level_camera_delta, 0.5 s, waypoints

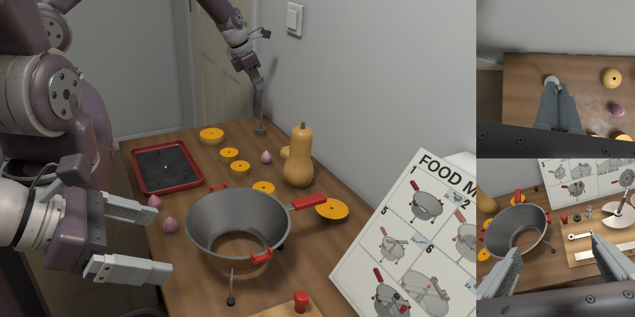R -113 340 343, 78 55 31, 34 4 -94, 94. L 66 402 1096, 41 91 11, 25 0 -97, 5. Base. Camera 574, 0 52 85, 100 0 0

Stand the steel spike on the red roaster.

R499500500500500500500 L369450418500523500495 B500500500
